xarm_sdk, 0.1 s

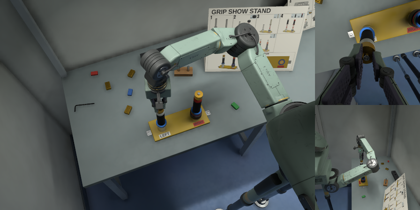R 493 370 1025, 0 1 -100, -27 -96 0, 15. Base. Camera 34 483 1893, 47 -11 -88, -33 -94 -6
arm.set_servo_cartesian([492.9, 370.0, 1025.2, -179.8, 0.3, -15.8])
arm.set_gripper_position(106)
base.move(0.0, 0.0, 0.0)

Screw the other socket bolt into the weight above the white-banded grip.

arm.set_servo_cartesian([493.2, 369.9, 1024.9, -179.9, 0.0, 13.0])
